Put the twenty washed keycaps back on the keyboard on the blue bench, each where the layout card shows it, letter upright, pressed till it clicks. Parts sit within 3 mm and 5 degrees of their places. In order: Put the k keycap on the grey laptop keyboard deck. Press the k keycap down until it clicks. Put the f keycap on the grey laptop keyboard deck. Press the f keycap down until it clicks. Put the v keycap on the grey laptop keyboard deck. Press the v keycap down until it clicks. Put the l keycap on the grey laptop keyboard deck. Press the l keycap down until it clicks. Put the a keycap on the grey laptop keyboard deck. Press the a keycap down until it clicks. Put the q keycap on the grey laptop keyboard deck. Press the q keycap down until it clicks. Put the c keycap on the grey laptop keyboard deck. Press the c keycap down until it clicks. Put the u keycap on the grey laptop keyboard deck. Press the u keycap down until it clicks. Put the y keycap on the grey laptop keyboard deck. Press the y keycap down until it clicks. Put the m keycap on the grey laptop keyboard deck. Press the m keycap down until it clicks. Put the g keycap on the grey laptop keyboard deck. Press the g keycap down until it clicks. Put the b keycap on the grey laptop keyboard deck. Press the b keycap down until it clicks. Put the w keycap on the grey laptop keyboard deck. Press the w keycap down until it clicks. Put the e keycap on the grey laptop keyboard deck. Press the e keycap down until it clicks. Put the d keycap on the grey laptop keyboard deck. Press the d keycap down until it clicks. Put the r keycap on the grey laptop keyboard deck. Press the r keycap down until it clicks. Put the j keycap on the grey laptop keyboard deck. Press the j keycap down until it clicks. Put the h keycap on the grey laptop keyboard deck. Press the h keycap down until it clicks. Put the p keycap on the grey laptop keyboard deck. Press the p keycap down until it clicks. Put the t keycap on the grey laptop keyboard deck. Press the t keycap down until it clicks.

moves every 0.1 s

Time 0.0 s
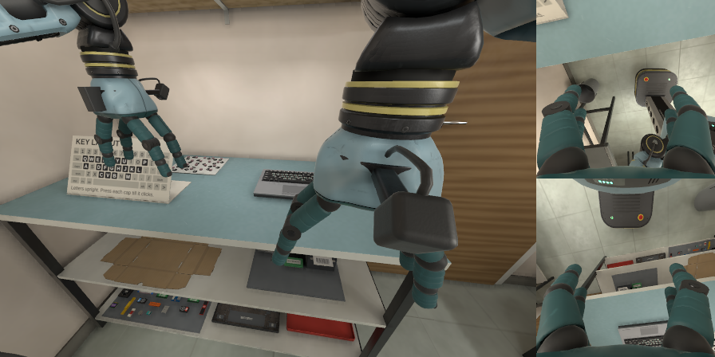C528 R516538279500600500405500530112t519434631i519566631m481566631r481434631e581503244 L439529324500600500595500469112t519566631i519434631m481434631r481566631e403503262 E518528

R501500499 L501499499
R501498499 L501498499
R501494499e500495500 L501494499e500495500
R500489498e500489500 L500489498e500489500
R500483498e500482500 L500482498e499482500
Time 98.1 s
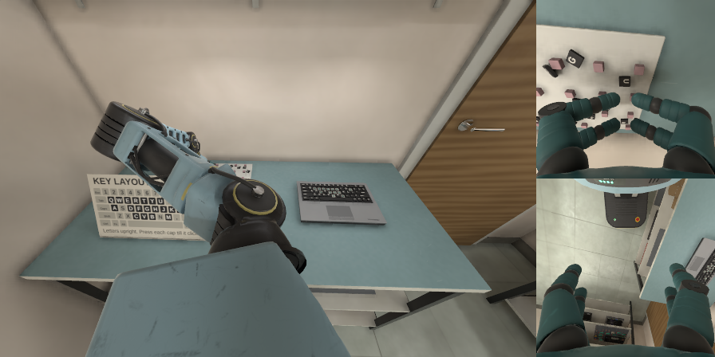C542 R554532238500600500477500597112t519434631i519566631m481566631r481434631e556497164 L421633402499596527400500495012t519514609i519486609m481486609r481514609e432539323 E577542

hold
hold
hold
L501500499
hold
L501499499
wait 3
L500508499
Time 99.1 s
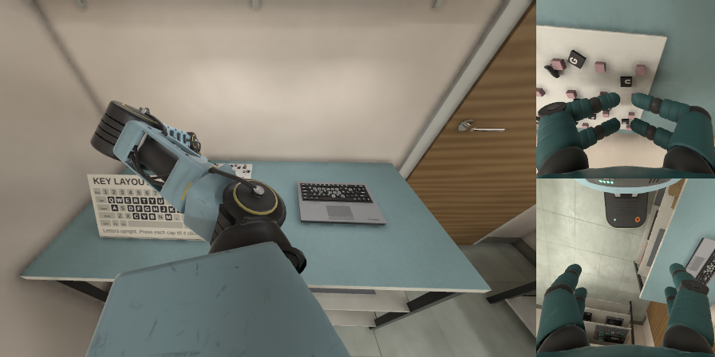C542 R554532238500600500477500597112t519434631i519566631m481566631r481434631e557497165 L421633401499596527400500495012t519514609i519486609m481486609r481514609e432538323 E577542

L500515499
L501517500
L500513500
L500508499
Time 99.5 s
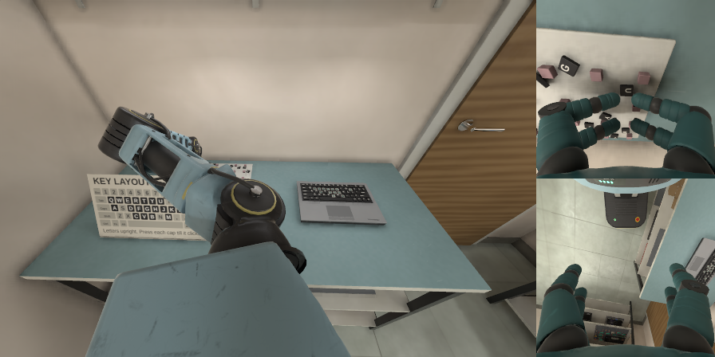C542 R554532238500600500477500597112t519434631i519566631m481566631r481434631e557497164 L421638402499596527400500495012t519514609i519486609m481486609r481514609e432542324 E577542

Lt500495500i500505500m500505500r500495500
hold
Lt500495500i500505500m500505500r500495500
Lt500501500i500499500m500505500r500495500
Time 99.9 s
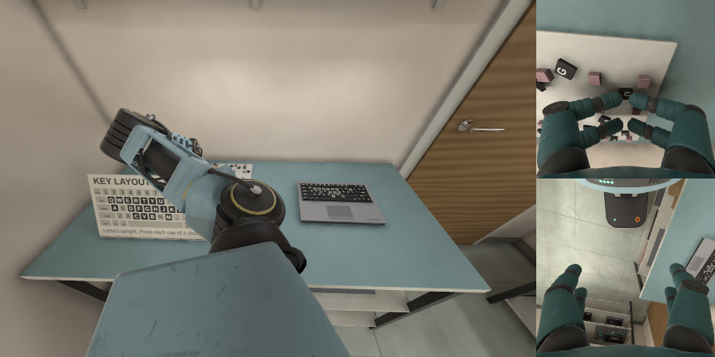C542 R554532238500600500477500597112t519434631i519566631m481566631r481434631e556497165 L421639402499596528400500495006t519511609i519489609m481490609r481510609e432542325 E577542

Lm500505500r500495500
Lt500499499i500501499m500500499r500500499
Lt500497499i500504498m500502498r500499498
Lt500496499i500506498m500503497r500498497
Lt500496498i500506497m500504497r500496497
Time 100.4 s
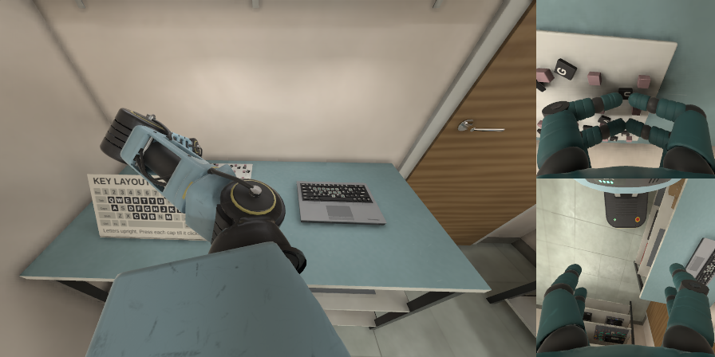C542 R554532238500600500477500597112t519434631i519566631m481566631r481434631e556497165 L421639402499596527400500495006t519511609i519489609m481493608r481507608e432542325 E577542

Lm500503498r500497498
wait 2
L500496499
L501491499
L506484499500501500500i500505497m500501499r500498499
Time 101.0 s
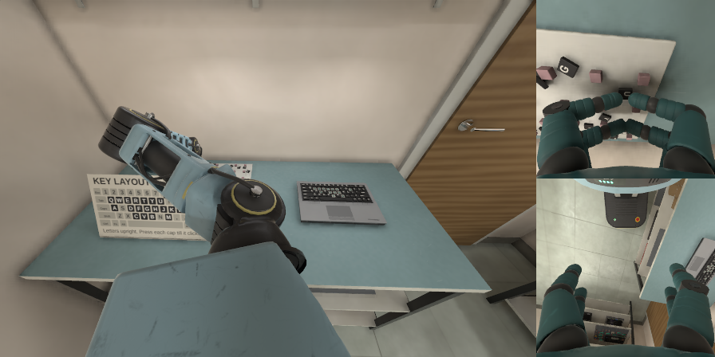C542 R554532238500600500477500597112t519434631i519566631m481566631r481434631e557497165 L421637401499596527400500495006t519510609i519489609m481494608r481506608e432541324 E577542

L514479498500504500500t500498499i500504498m500500499r500499500e499486494
L529477496500509500500
L545477495500514500500
L561480493500519500500t500497498i500504497r500499499
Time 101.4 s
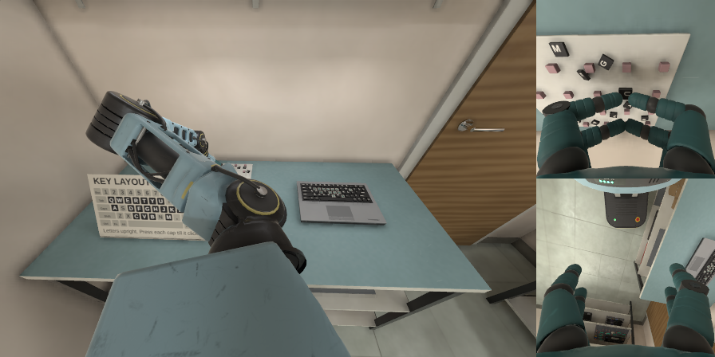C542 R554532238500600500477500597112t519434631i519566631m481566631r481434631e557497165 L430631401501596527400499504006t519511609i519489610m481493608r481507608e433534323 E577542

L573483492500522499500i500505497m500502499e509479502
L580490490500524499500r500498499e511485507
L583495490500525499500t500496498i500506496m500503498r500498498e513490511
L583498489500526499500e515495516
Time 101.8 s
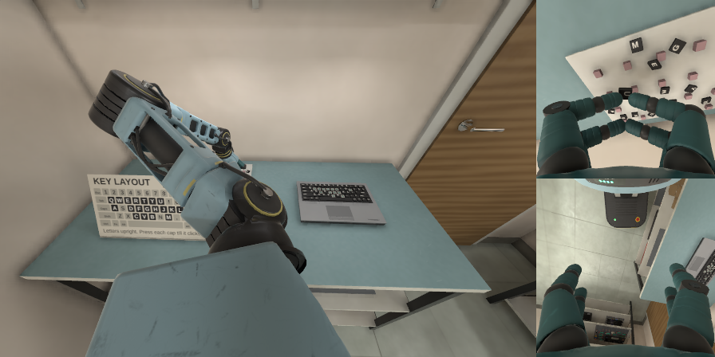C542 R554532238500600500477500597112t519434631i519566631m481566631r481434631e556497165 L456627398508596526405499531005t519510609i519489610m481493608r481506608e437527325 E577542

L583499489500526499500e517499519
L582499489500526499500e518502521
L582500488500525499500e520506523
L581500487500525499500e521510524
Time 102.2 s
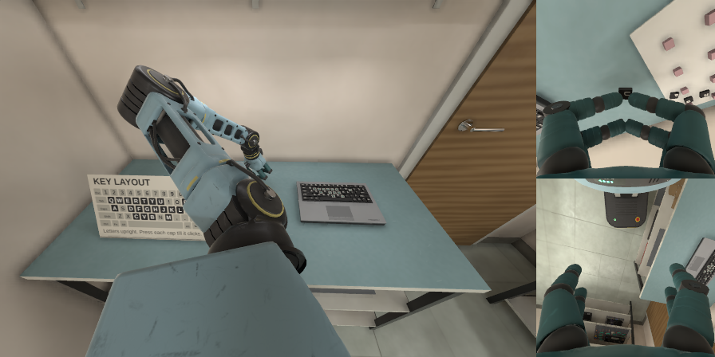C542 R554532238500600500477500597112t519434631i519566631m481566631r481434631e556497165 L489627395516596522421499562005t519510609i519489610m481493607r481506607e443527332 E577542

L581500487500525499500m500502499r500498499e524514526
L581499487500525499500e526519527
L580499488500525499500t500497498
L579499488500525499500
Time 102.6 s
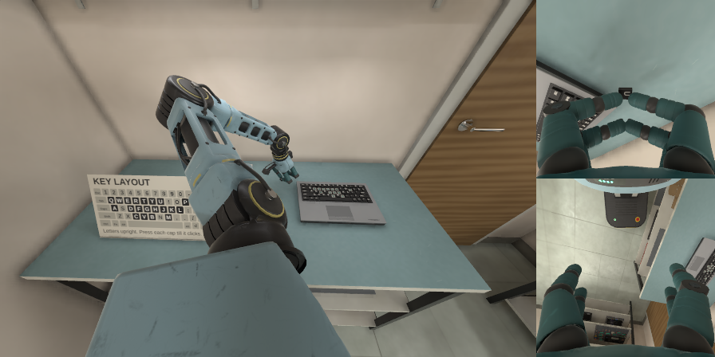C542 R554532238500600500477500597112t519434631i519566631m481566631r481434631e556497164 L514627391522596516441500580005t519510609i519489610m481493608r481506607e452533341 E577542

L579499487500525499500i500504497m500501500r500499500
L579498486500525499500t500498498
L578498486501525499500t500497498
L578499487501525499500i500505497m500502499r500499499
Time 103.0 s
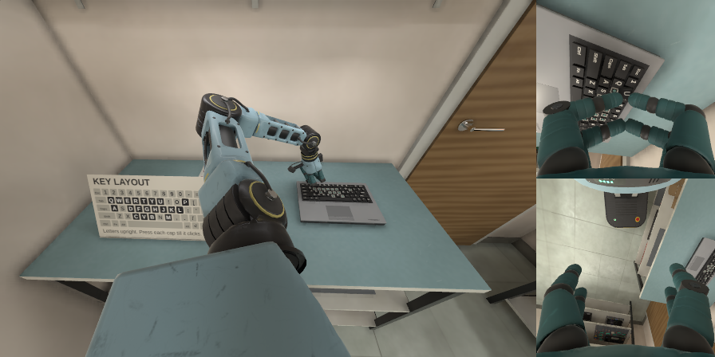C542 R554532238500600500477500597112t519434631i519566631m481566631r481434631e556497164 L546627386526596507472500596005t519510609i519489610m481493608r481507608e466543350 E577542

L576500487501524499500i500506496m500502498r500498498
L570502488500522499500m500503498
L559506489501519499500r500497498
L542509492501514499500
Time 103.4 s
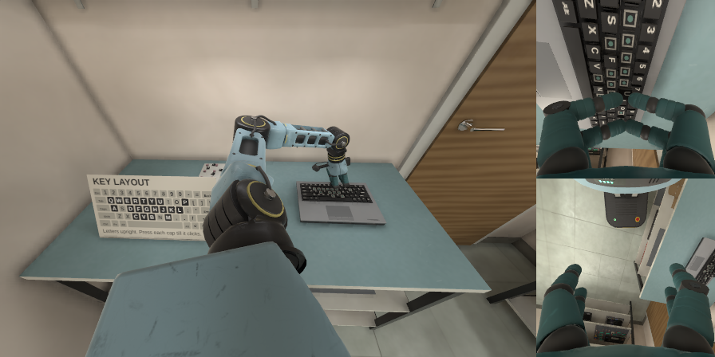C542 R554532238500600500477500597112t519434631i519566631m481566631r481434631e556497164 L567628383527596500495501600005t519510609i519489610m481494608r481506608e483557354 E577542

L526510494501509499500
L512510497
L504508499
L500505499501500500500i500504496m500501499r500499499
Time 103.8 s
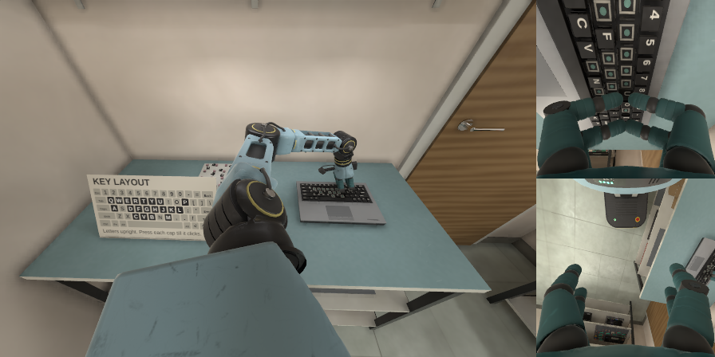C542 R553532238500600500477500597112t519434631i519566631m481566631r481434631e556497164 L574632382528596499504500600005t519510609i519489610m481494608r481506608e490561353 E577542

Lt500498499i500503497m500499500r500501500
hold
hold
Lm500501500r500499500
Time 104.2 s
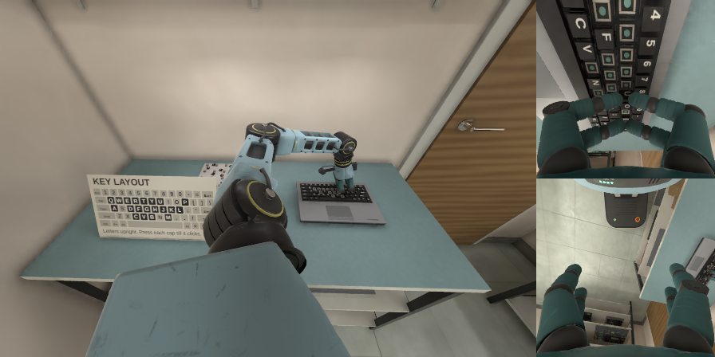C542 R553532238500600500477500597112t519434631i519566631m481566631r481434631e556497164 L574632382527596499503500600005t519510610i519489609m481492608r481507608e490562353 E577542

hold
hold
L498499499
hold
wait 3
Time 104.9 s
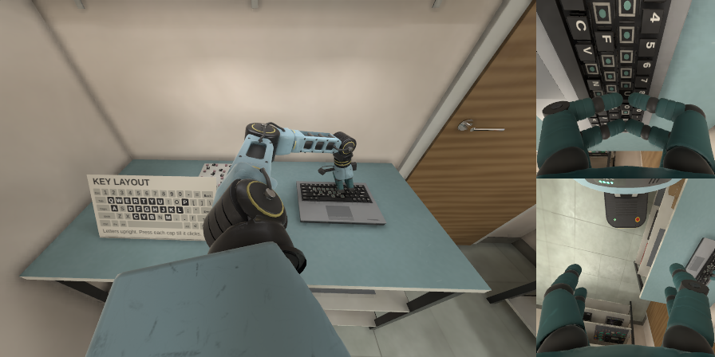C542 R553532238500600500477500597112t519434631i519566631m481566631r481434631e556497164 L574632382528596499503500600006t519510610i519489609m481493608r481507608e490561353 E577542

Le503495501
hold
Le503491501
Le503489501
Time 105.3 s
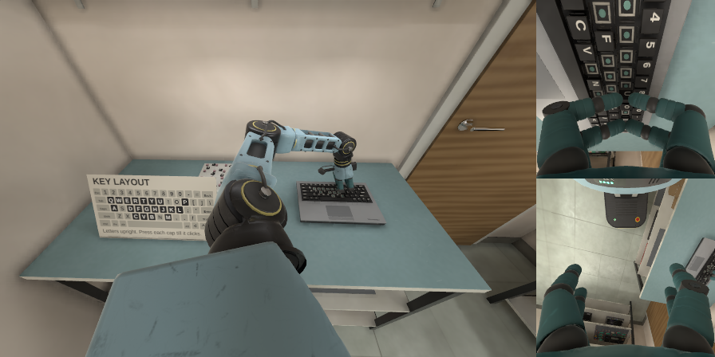C542 R553532238500600500477500597112t519434631i519566631m481566631r481434631e556497164 L574632382527596499503500600006t519511610i519489609m481493608r481507608e490560353 E577542

hold
Le505490501
hold
Le505491501
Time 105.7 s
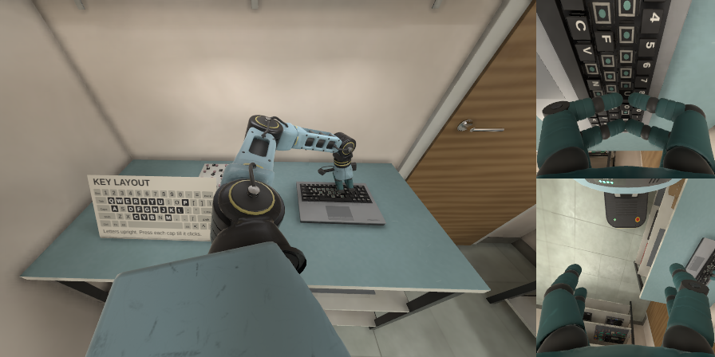C542 R553533238500600500477500597112t519434631i519566631m481566631r481434631e556497164 L574633382528596499503500600006t519511610i519489609m481493608r481507608e491557354 E577542

L499499499
hold
hold
hold
